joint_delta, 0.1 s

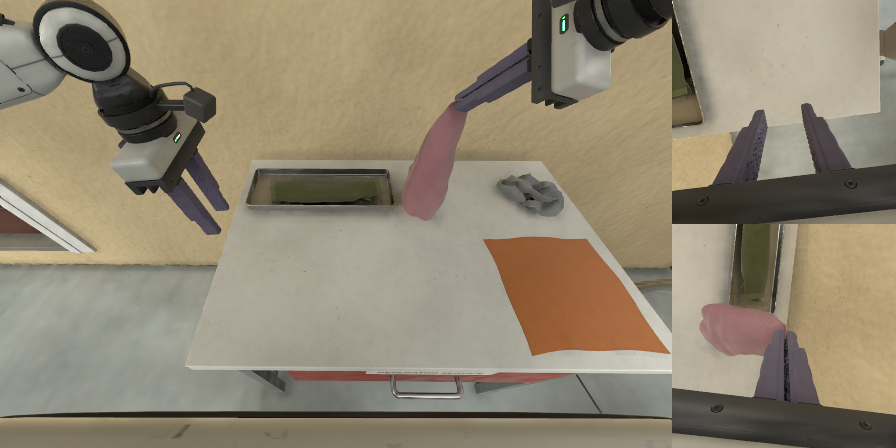R joints 109 60 -88 110 89 -68 -41, 553 -207 1129, 57 30 -77, 81 -3 59, 2. L joints 94 53 -85 110 99 -92 -32, 430 208 990, 0 -10 -99, -100 0 0, 42. Torso joints 369. Base. Head 0 52. Camera 145 0 1331, 62 0 -79, 0 -100 0

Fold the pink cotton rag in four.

R513506522518530490527498 L489518518492523524475506 E500501
